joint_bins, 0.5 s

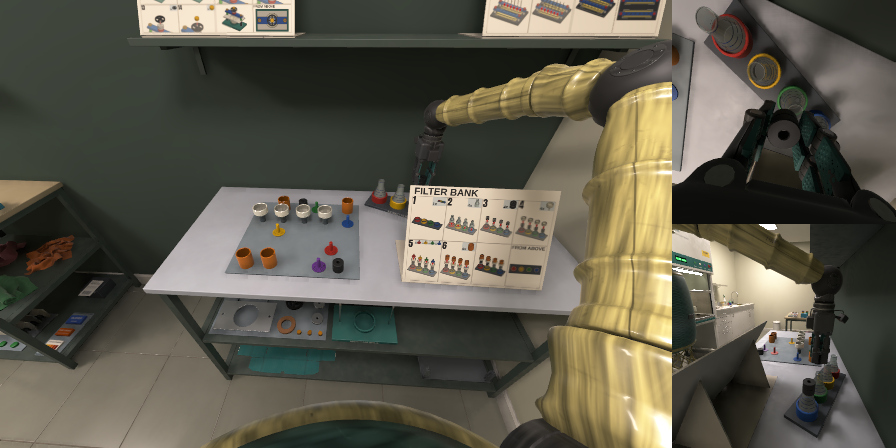R joints 128 39 23 71 -46 -68 17, 868 -521 171, -1 1 -100, -20 -98 0, 34. Torso joints 637. Base. Head -13 40. Camera 133 -20 645, 75 -17 -64, -22 -98 0

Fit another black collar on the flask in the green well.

123 129 127 124 129 131 123 60 128 128 128 128 128 128
